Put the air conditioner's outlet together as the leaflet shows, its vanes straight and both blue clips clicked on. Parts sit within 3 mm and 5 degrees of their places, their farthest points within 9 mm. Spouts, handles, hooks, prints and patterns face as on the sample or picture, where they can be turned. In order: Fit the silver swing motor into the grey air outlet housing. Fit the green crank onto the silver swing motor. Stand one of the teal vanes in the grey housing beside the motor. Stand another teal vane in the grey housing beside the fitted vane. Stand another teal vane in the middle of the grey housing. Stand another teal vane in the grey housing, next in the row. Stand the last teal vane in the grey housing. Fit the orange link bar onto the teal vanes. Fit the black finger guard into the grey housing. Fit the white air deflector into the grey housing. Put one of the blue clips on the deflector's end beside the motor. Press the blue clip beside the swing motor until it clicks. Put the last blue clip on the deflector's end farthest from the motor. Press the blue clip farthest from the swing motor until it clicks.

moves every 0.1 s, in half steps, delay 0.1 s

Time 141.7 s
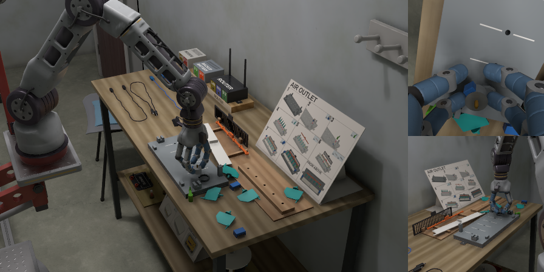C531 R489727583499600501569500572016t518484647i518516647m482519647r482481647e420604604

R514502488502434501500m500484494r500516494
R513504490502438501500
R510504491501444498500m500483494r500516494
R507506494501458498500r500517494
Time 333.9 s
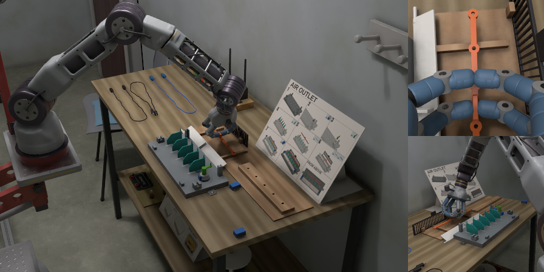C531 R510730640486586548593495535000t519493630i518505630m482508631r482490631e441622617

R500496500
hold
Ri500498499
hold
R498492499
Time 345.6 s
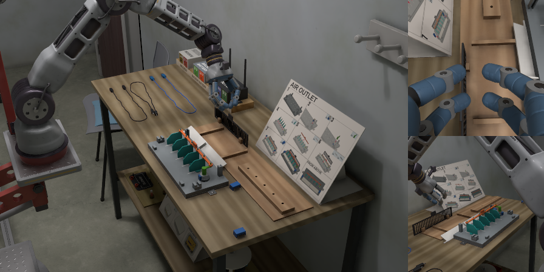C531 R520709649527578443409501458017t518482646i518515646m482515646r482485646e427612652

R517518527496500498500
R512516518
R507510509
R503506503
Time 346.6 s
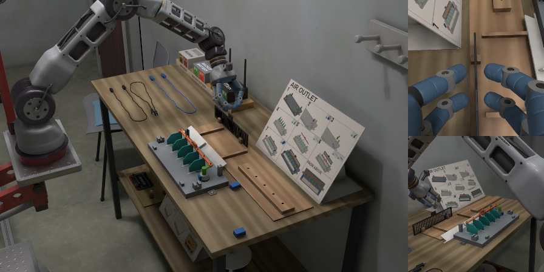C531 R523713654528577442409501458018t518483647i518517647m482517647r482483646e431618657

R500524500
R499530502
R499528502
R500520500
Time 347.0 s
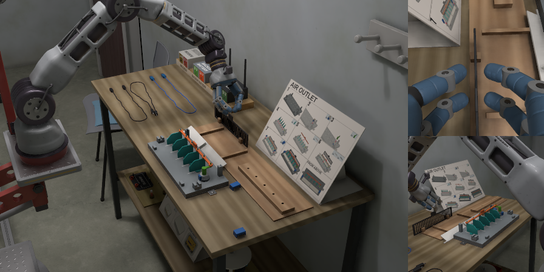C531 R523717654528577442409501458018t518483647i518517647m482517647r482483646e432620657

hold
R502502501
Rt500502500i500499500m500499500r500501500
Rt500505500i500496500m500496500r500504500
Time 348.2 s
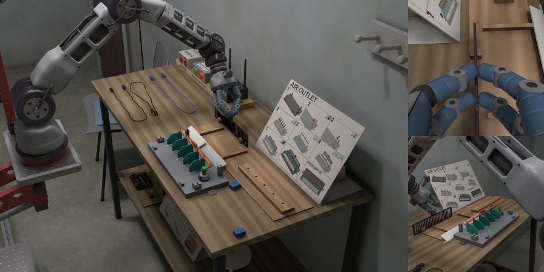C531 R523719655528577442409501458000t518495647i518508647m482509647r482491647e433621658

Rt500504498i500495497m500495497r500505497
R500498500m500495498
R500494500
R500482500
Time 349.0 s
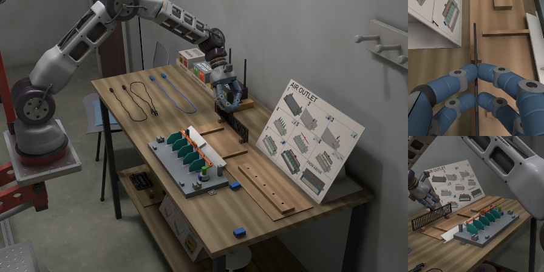C531 R523714655528577442409501458000t518496646i518508646m482508646r482492646e431619657

R500492500
R500498500
hold
hold
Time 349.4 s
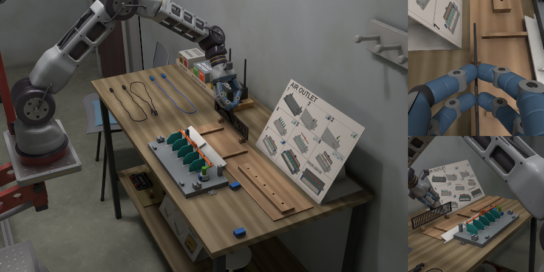C531 R523712655528577442409501458000t518495646i518508646m482508646r482492646e431618657

hold
hold
hold
hold
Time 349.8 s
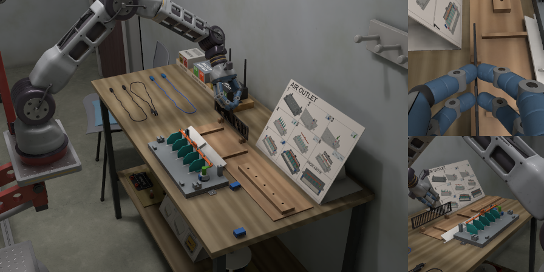C531 R523712655528577442409501458000t518495646i518508646m482508646r482492646e431618657

R495488491
R487476479
R472462453
R458460430
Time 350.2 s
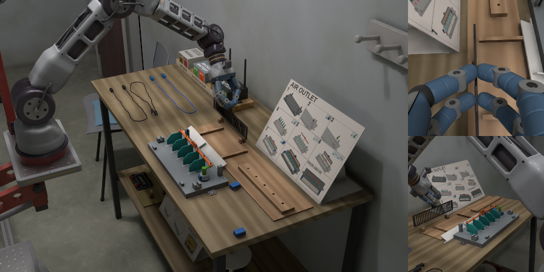C531 R521709652528577442409501458000t518495646i518508646m482508646r482492646e429616655

R445458406
R439466399
R436474392
R434484391
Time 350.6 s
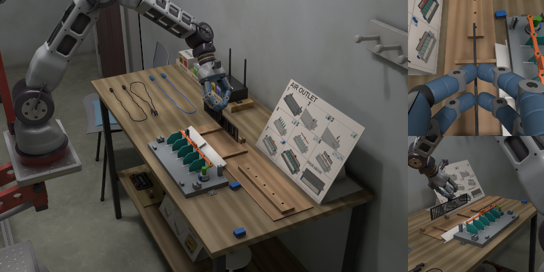C531 R511701633528577442409501458000t518495646i518508646m482508646r482492646e419604645

R436496396
R444506408501502503500
R461516435
R477518462
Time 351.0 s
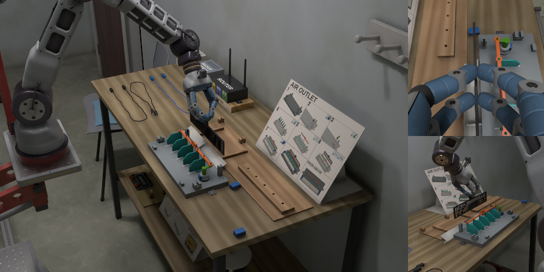C531 R499701613527577442409501459000t518495646i518508646m482508646r482492646e409596635

R489514484
hold
hold
hold
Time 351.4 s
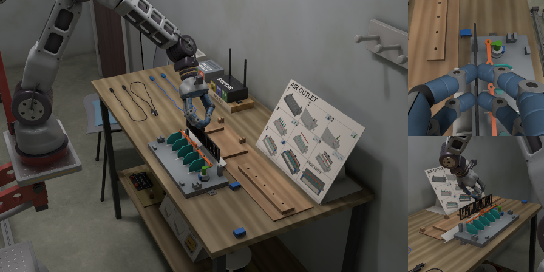C531 R497704610527577442409501459000t518495646i518508646m482508646r482492646e408595633

Rt500502499i500497498
hold
Ri500497499
Ri500497499
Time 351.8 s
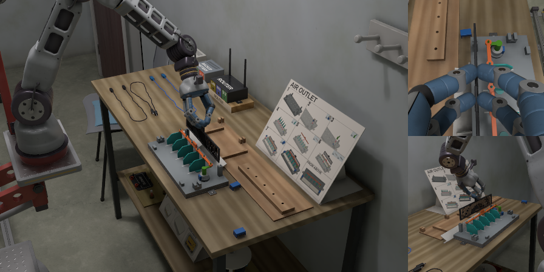C531 R497704610527577442409501459000t518495646i518508646m482508646r482492646e409595633

hold
hold
hold
hold
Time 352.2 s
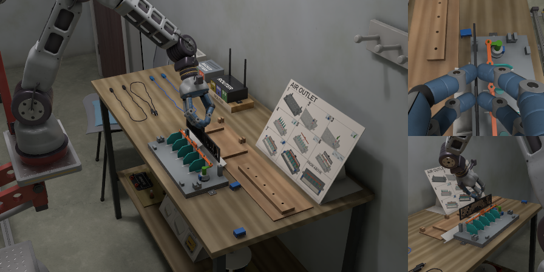C531 R497704610527577442409500459000t518495646i518508646m482508646r482492646e409595633

hold
hold
R502506501501500498500
R504510502
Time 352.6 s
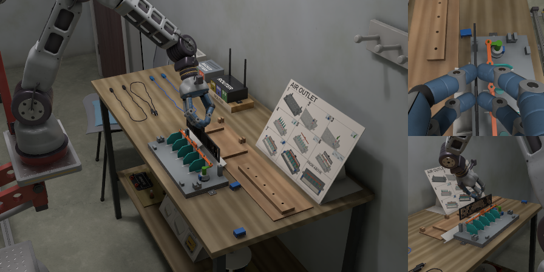C531 R497704610527577442409501459000t518495646i518508646m482508646r482492646e409595633

R502512501i500496499
R500506500
R501506498
R501504498t500503499
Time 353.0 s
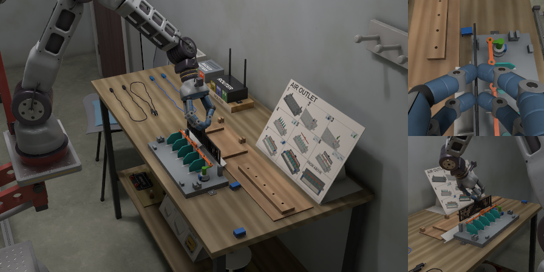C531 R498705610527577442409501459000t518495646i518508646m482508646r482492646e410596633

R501504498
R498502499502500501500
R498504499502502501500
R498504499
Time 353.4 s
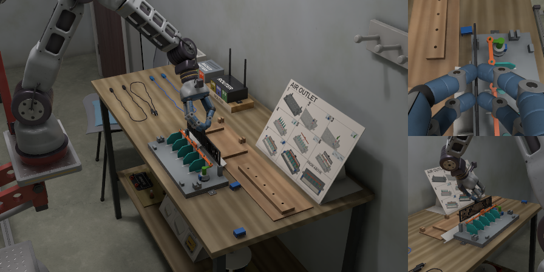C531 R497706609527578443409501459000t518495646i518508646m482508646r482492646e410596633

R501506498
R501506498
R502506496t500502499
R502504496
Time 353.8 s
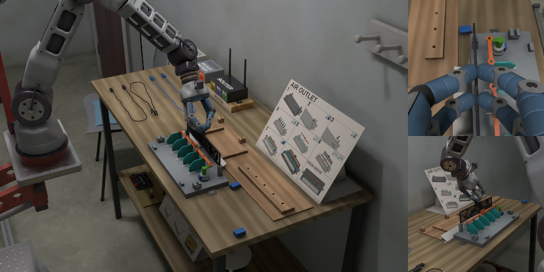C531 R498707609526578443409501460000t518495646i518508646m482508646r482492646e411596633

R503502499498498499500
R502502501496498498500
R499504502494500498500
R497504501
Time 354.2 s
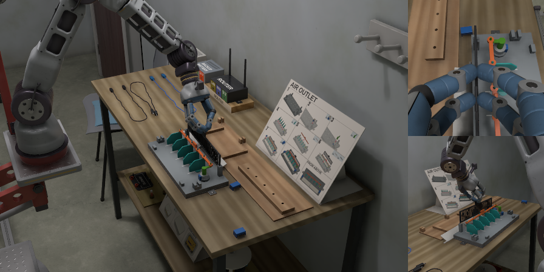C531 R498708609527576442409501459000t518495646i518508646m482508646r482492646e411597633

hold
R497502501498498499500
hold
R497502501498498499500
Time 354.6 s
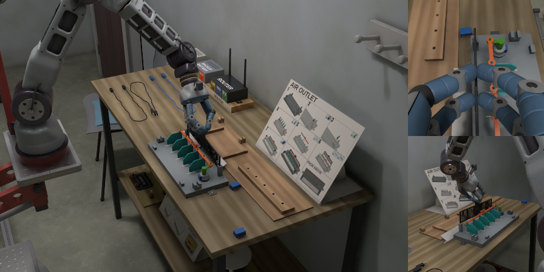C531 R497709609528575440409501459000t518495646i518508646m482508646r482492646e412597634

R499502502
R498504504499500497500
R500506504
R498508504498500499500
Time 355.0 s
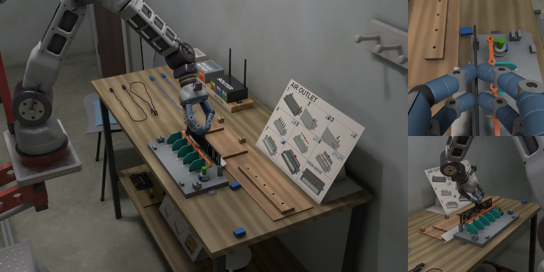C531 R497709610529574440409502458000t518495646i518508646m482508646r482492646e412597634

R499510502
R499512502
R500510500
hold
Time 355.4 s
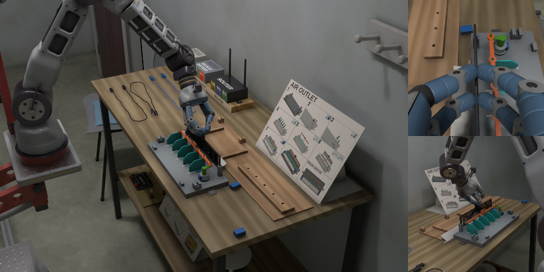C531 R497711610529574439409502458000t518495646i518508646m482508646r482492646e413598635

hold
hold
R500504500
R500508500
R500516500
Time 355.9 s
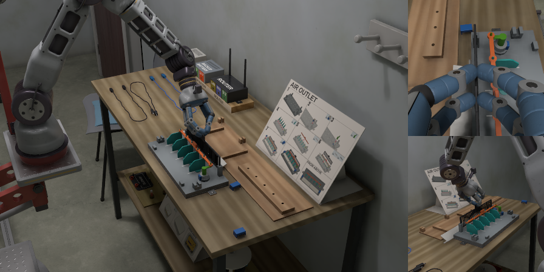C531 R497712610529574439409502458000t518495646i518508646m482508646r482492646e414598635

R500520500
R500520500
R500514500
R500510500
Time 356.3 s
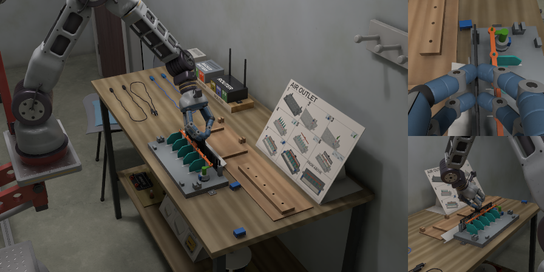C531 R497716610529574439409502458000t518495646i518508646m482508646r482492646e416600635

R500506500
hold
R500504500
hold
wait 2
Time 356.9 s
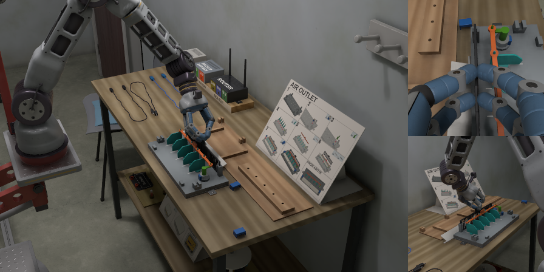C531 R497717610529574439409502458000t518495646i518508646m482508646r482492646e417600635

Rt500501499i500498499m500496499r500504499
Rt500497500i500502500m500500499r500499500
Rt500492500i500506500m500505500r500495500
Rt500491500i500507500m500506500r500494500
Rm500506501r500494501
Rr500497501
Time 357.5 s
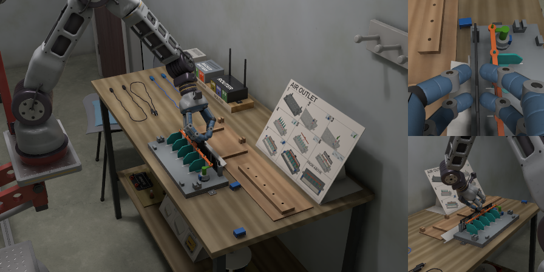C531 R497717610529574439409502458010t518487646i518513646m482512646r482488646e417600635

Ri500501500m500501500
R502500501t500500501
hold
R504500502
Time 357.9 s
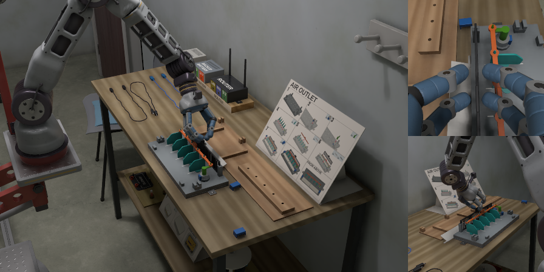C531 R497717610529574439409502458014t518485646i518515646m482514646r482485647e417600635

hold
hold
hold
R500488500
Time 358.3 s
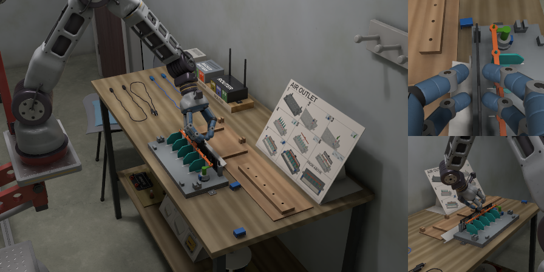C531 R498717610529574439409502458014t518485647i518515646m482514646r482485647e417601636

R500474500
R500462500
R500464500
R500474500
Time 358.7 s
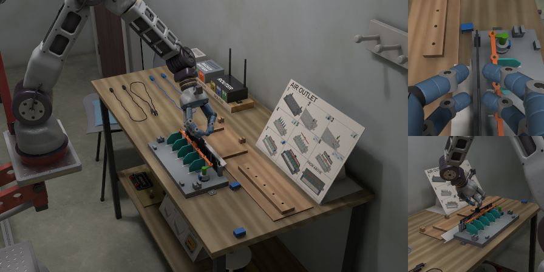C531 R498712610529574439409502458014t518485647i518515646m482514646r482485647e415599635

hold
hold
hold
Ri500500501m500501501r500499500
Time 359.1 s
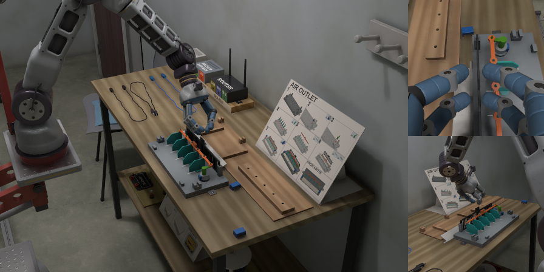C531 R498710610529574439409502458014t518485647i518515646m482514646r482485647e412598635

Rt500490503i500510503m500510503r500490503
Rt500474505i500529506m500530506r500470505
Rt500455503i500548502m500547502r500453502
Rt500451497i500550497m500550497r500451497
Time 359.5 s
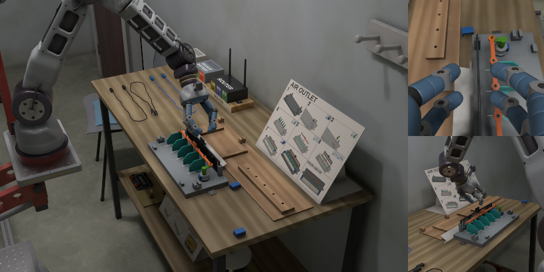C531 R498710610529574439409502458046t518469651i518531651m482531651r482469651e413598635

Rt500467495m500535494r500465494
Rt500481495
Rr500493498
hold
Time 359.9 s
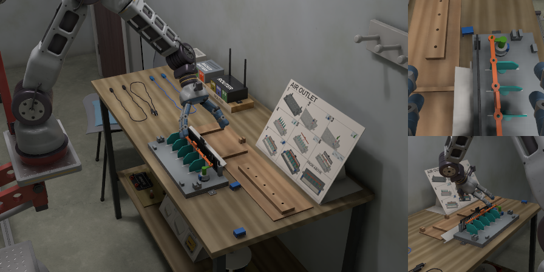C531 R498710610529574439409502458126t518427647i518573647m482572647r482427647e413598635

hold
Rt500501500
R500500500500502500500t500504500i500498500m500498500r500502500
R501496503501504498500t500507500i500495500m500494500r500506500
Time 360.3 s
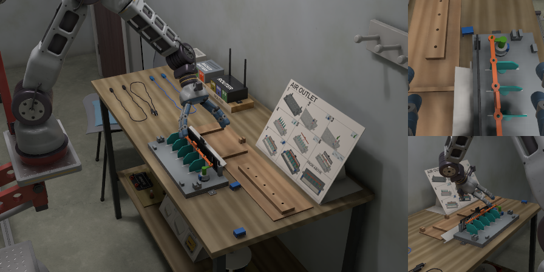C531 R498710610529574439409502458126t518425646i518573647m482573647r482426647e413598635

R501492507503508497500t500510500i500491500m500491500r500509500
R502488510510516498500t500511500i500490500m500490500r500510500
R504490511515524496500t500510500i500489500m500489500r500511500
R503492512518530493500t500507500i500489500m500489500r500511500
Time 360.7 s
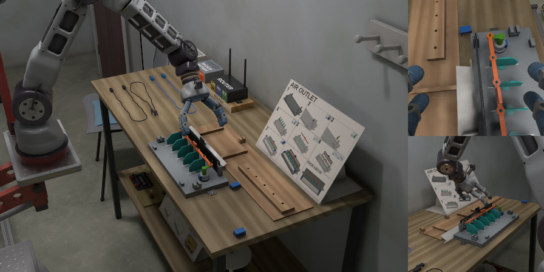C531 R498708612526576440406505466110t518437647i518563647m482563647r482436647e412598635

R503494512518532493500t500505500i500489500m500489500r500511500
R505494513520532494500t500505500i500489500m500489500r500511500
R505496513520532494500t500506500i500489500m500488499r500511500
R503496514520534494500t500507500i500489496m500488495r500511497
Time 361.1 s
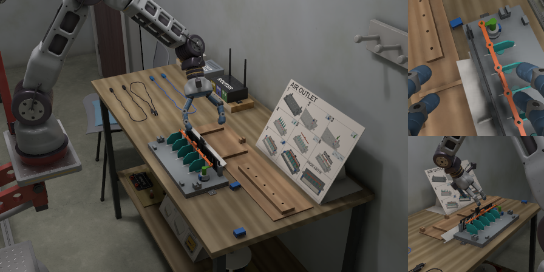C531 R499707614517583447401513489089t518445647i518550647m482550647r482449647e413598634

R504498515518534493500t500508500i500489491m500488490r500511492
R504500515518534493500t500508499i500489487m500489486r500511487
R503502514520532494500t500509496i500490487m500490488r500510486
R503504512521532492500t500509492i500490492m500490493r500510491
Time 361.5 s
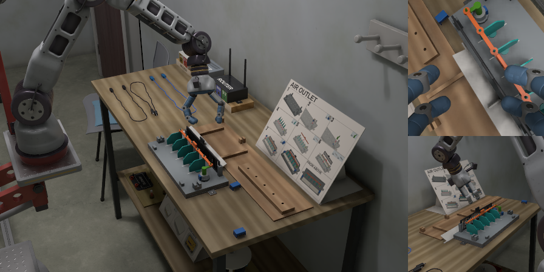C531 R499707618509589455402517514065t518454646i518535637m482534635r482464638e415599633

R505504513521532492500t500509489i500490496m500490497r500510495
R504506515520534494500t500509488i500490499m500490500r500510499
R503508514520534494500t500510491i500493499m500495499r500510499
R503510512518532493500t500509495i500494499m500495500r500505500
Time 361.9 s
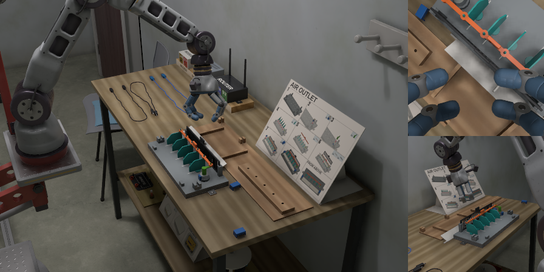C531 R500708621505594467410518539041t518467634i518524631m482523631r482476631e416600631

R503512512518532493500t500508499i500495500m500496500r500505500
R503516514520532494500t500506500i500496500m500496500
R503518514521532492500t500506500
R502520512521534492500t500506500
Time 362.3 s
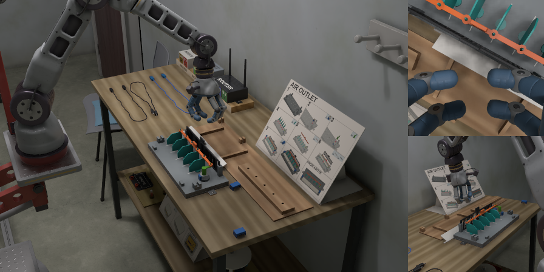C531 R500711624503598479422515560026t518476631i518519631m482519631r482481631e418600630

R501522513520534494500
R503528514520532494500t500501499i500497499m500497499r500503499
R503534514518532493500t500503498i500492497m500492497r500508497
R502542512519534491500t500500499i500499500m500499500r500501500
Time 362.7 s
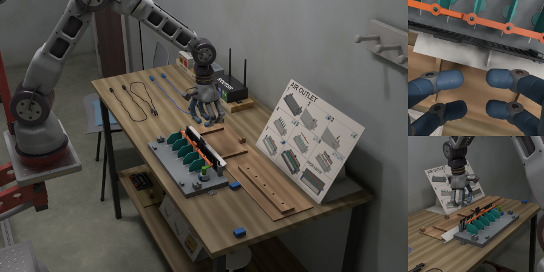C531 R501716627505600492438509578020t518481630i518517630m482517630r482483630e419601628

R502550512518532493500t500501501i500502501m500502501r500498501
R502558510516524494500
R500558509512518497500t500501501
R499544506
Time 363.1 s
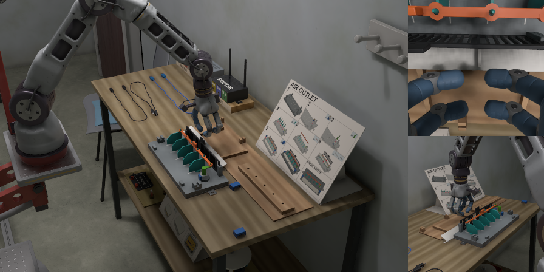C531 R501726630509600502456502590019t518482631i518517631m482517630r482483631e422603626

R499528502
R499512502
R500504500
hold
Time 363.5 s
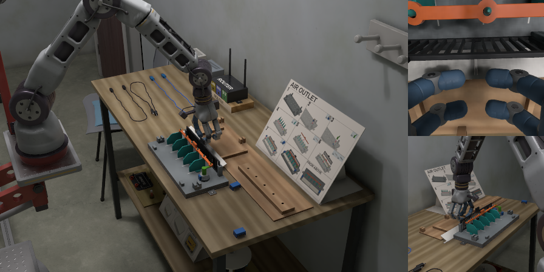C531 R501731630509600504458500591019t518482631i518517631m482517631r482483631e425606626

hold
R500500500501500498500
R504498502505500489500
R506498501507502479500
R504498500505502483500
